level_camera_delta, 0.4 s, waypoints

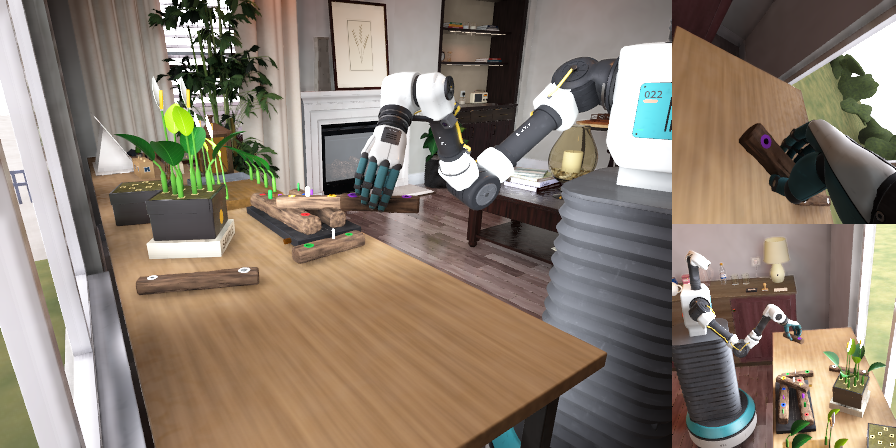R 80 213 758, -25 97 5, -15 1 -99, 30, tips 16 24 124, 21 69 125, 4 69 125, -13 67 122, -28 66 109. Base. Camera 383, -1 32 95, 100 2 0

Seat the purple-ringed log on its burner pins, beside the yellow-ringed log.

R494479514500480499486t498523494i500487496m500493498r501495498l500500500 B500500500
